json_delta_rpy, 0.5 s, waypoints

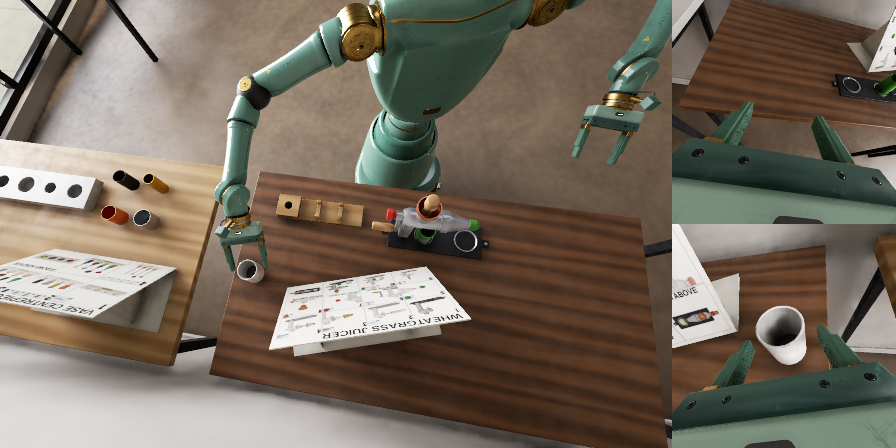R 551 -660 59, 82 -6 -57, -8 -100 -1, 84. L 470 322 168, 74 -35 -57, -43 -90 0, 80. Base. Camera 755 -392 949, -29 0 -96, 19 98 -5

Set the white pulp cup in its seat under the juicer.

{"right": {"position": {"x": 23.2, "y": -1.1, "z": -16.0}, "rotation": {"roll": -0.1, "pitch": 0.0, "yaw": 0.1}}, "left": {"position": {"x": 0.7, "y": -0.7, "z": -0.2}}, "base": {"forward": 0.0, "left": 0.6, "turn_left": 0.0}}
